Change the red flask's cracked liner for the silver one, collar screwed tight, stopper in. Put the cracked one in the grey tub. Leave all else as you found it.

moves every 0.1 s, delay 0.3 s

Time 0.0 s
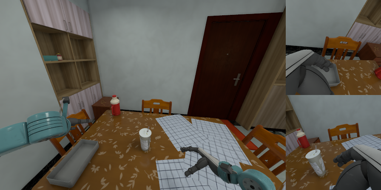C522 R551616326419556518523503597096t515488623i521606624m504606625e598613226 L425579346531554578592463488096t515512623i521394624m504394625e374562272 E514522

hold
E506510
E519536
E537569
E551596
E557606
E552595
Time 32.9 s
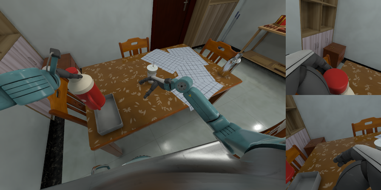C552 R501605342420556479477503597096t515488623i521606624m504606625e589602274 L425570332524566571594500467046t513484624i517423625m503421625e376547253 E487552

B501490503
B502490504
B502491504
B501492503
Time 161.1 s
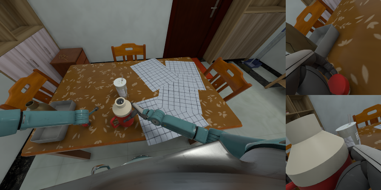C552 R470641321411541480478499597096t516492623i522610620m505610625e579607270 L401661314500600500592500462046t515483624i521423626m504423625e389560268 E487552

Lt501480496i499512497m500505498
Lt502473493i499517496m500508497
L500495500
L500486500t502474493i499518496m500510498
L504473501500501500500m501510498
L511463501499502500500
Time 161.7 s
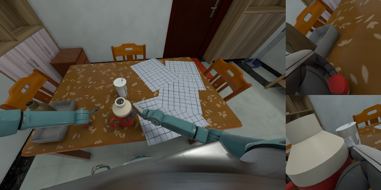C552 R470640321411541480478499597096t516492623i522610620m505610625e579607270 L401660314500600500592500462041t515481624i521425625m504424625e389560268 E487552

L519456502499502500500e496473504
L526455502500503500500e501474507
L530457503500503500500
L532458503500503500500
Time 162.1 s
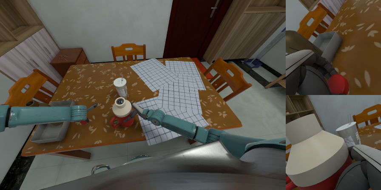C552 R470640321411541480478499597096t516492623i522610620m505610625e579607270 L406646314500600500592500460041t515481624i521426625m504425625e386551268 E487552

L534459504499504500500
L535460504499504500500
L536461504499504500500
L537461504500504500500
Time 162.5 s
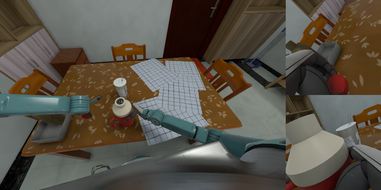C552 R470641321411541480478499597096t516492623i522610620m505610625e579607271 L419628316500600500589500455041t515481624i521426625m504425625e389542272 E487552

L538463504500505500500
L539465505500505500500
L541467505500505500500
L544470506500505500500
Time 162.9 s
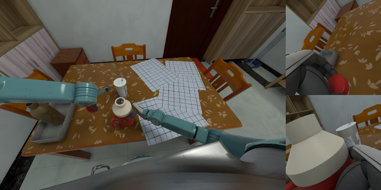C552 R470641321411541480478499597096t516492623i522610620m505610625e579607270 L435611317500600500586500449041t515481624i521426625m504425625e396534278 E487552

L546474507499505500500
L547478507499506500500
L545485507500506500500
L539493506500505500500
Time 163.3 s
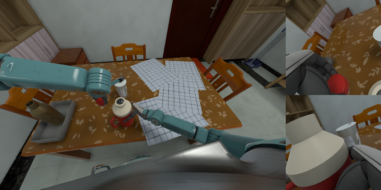C552 R470641321411541480478499597096t516492623i522610620m505610625e579607270 L453598320500600500582500443041t515481624i521426625m504425625e408528285 E487552

L527502504500504500500
L513511502
L503513500
L499508500
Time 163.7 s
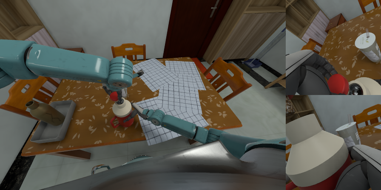C552 R470641321411541480478499597096t516492623i522610620m505610625e579607270 L469595322499600499578500437041t515481624i521426625m504425625e421527290 E487552

Lt501474493
L500500500
hold
hold
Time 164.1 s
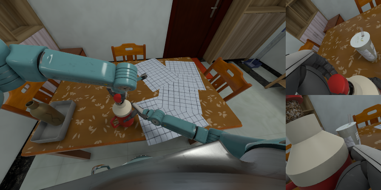C552 R470641321411541480478499597096t516492623i522610620m505610625e579607270 L470598322499600499578500437041t515481624i521426625m504425625e422529290 E487552

L501500500
L502501501
L502502501
L501504500
L500505499
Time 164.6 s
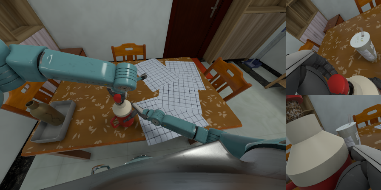C552 R470641321411541480478499597096t516492623i522610620m505610625e579607270 L470598322499600499578500437041t515481624i521426625m504425625e423529290 E487552

L500505500
hold
hold
hold
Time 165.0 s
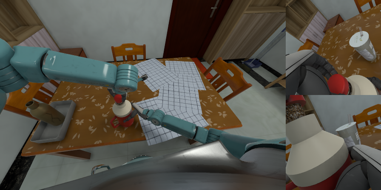C552 R470641321411541480478499597096t516492623i522610620m505610625e579607270 L470600323499600499577500437041t515481624i521426625m504425625e423530291 E487552

L500504499t503461486i499526492m501515495
L500508499t505452479i499533488m501518494
L500510500t505451478i499534488m501519494
L499513500t506450477i500535487m501520493
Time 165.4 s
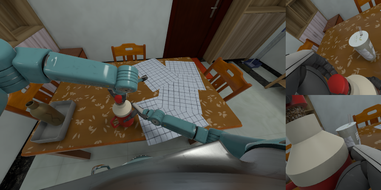C552 R470641321411541480478499597096t516492623i522610620m505610625e579607270 L470601323500600499577500437040t515481624i521426625m504425625e423531291 E487552

L499515499
L499518498
L499518498m501519495
L499518498
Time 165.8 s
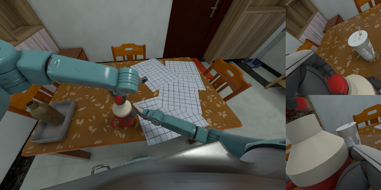C552 R470641321411541480478499597096t516492623i522610620m505610625e579607271 L471603323500600500577501437040t515481624i516426625m503425624e424532291 E487552

hold
hold
hold
L499510498
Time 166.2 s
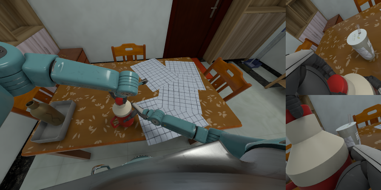C552 R470641321411541480478499597096t516492623i522610620m505610625e579607271 L471605324500600501578501437039t516480624i516426625m502426625e424533292 E487552

Rt499528501i499473505m499476502 L499506498t503460485i503527492m502514496
R501499500t499509502i500491503m500492502 L499503498t501486497i502510499m501505499
Rt500499500i500501500m500501500 L499501498t500501500i500499500m500499500
Rt500499500i500501499m500501499 Lt499501500
Rt500500501i500501499m500501499 L500501499t499501500i498498500m500498500
Rt500500501i500501498m500502498 Lt499501500i499498500m500498500
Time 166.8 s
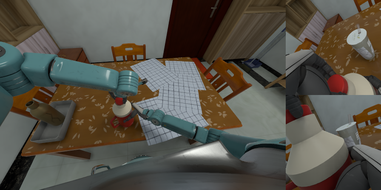C552 R471640321411541480478499597096t516490623i522611619m505611625e579607270 L470605323500600500577500437041t517481624i517425625m502425625e424533291 E487552

Rt500496499i500506496m500505496 L500499500t499504500i499495500m500495500
Rt501489494i500516489m500510492 L500491500t499512499i502488500m501488500
R502500501t503485491i500516489m500507494 L500481500t499514500i504481500m501486500
R507497502t498489493i500509494m500502498 L498470500501500499500t499509500i505489500m501491500
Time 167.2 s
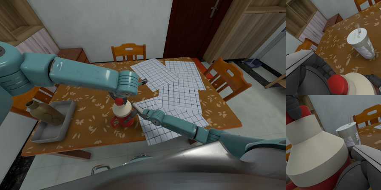C552 R471640321411541480478499597096t515486622i522614617m505613623e579607270 L470605323499600499577500437046t516484624i516422625m502423625e424533291 E487552

R515494503t499497497i499501500 L496463500503500498500i503498500m501498500
R524489505t499502500i499497503 L489465501507500495500i502505500m501501500
R532486506t500503501i500496504m499499501 L482472501510500491500t500499500
R536484507i500496504 L478480502512500489500
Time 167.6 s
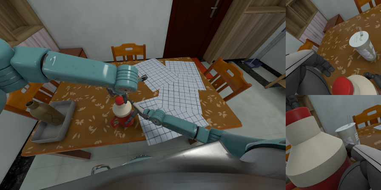C552 R473639322411541480478499597096t516473615i522629607m505620617e582606271 L470596323501600501577500437073t515496624i520406625m503410625e421526289 E487552

R536483508i500496504 L477486502513500489500
R537483508499500502500i500495504 L479489501513500490500
R535484507498500504500i500495503 L481491501512500491500
R528488506498500504500i500495503 L485493501509500493500e476500483
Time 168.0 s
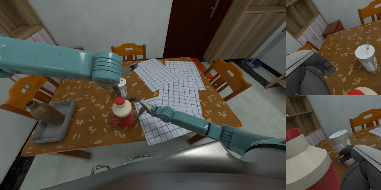C552 R486633324411541480478499598096t515476616i521625612m504619618e596598274 L463585324513598516577500437070t515496624i521411625m504411625e406522282 E487552

R519492504498499503500 L490496500506500495500e485499488
R510496502 L495498500
R504499501499500501500
hold
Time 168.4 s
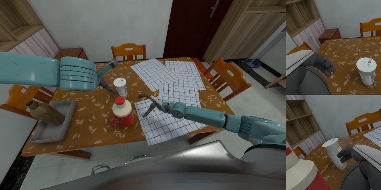C552 R499627327409536480478500598096t515476616i521619616m504619618e607585280 L456581325525592531577500437070t515496624i521411625m504411625e395523275 E487552

hold
hold
hold
hold
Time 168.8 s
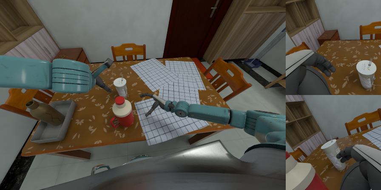C552 R501626327409535479478501598096t515476616i521618616m504619618e608584281 L455580325526591532577500437070t515496624i521411625m504411625e394523275 E487552

hold
hold
hold
hold
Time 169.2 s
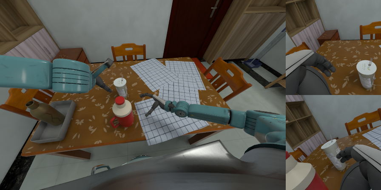C552 R501626327409535479478501597096t515476616i521618616m504619618e608584281 L455580325526591532577500437070t515496624i521411625m504411625e394523275 E487552

hold
hold
hold
hold
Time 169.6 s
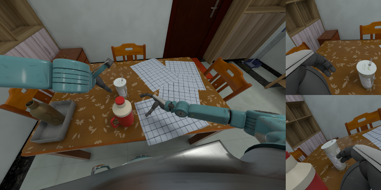C552 R501626327409535479478501597096t515476616i521618616m504619618e608584281 L455580325526591532577500437070t515496624i521411625m504411625e394523275 E487552

done
